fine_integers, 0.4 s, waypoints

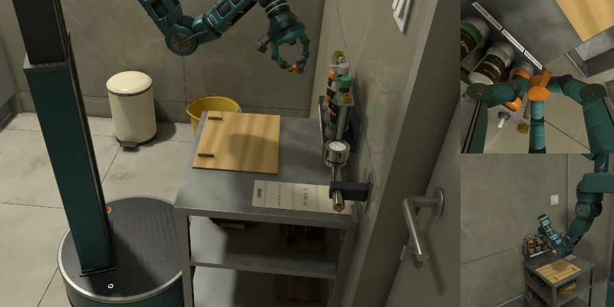R 527 -208 223, 38 -3 -92, 5 100 -1, 21, tips 0 -18 152, 17 10 152, -16 9 151. Base. Camera 53 -1251 773, 21 77 -60, 97 -26 1
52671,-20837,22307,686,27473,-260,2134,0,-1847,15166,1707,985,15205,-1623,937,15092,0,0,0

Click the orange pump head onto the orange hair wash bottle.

61242,-22048,27804,6331,27725,579,667,0,201,14087,-898,-460,13497,677,-363,13692,-1,0,0
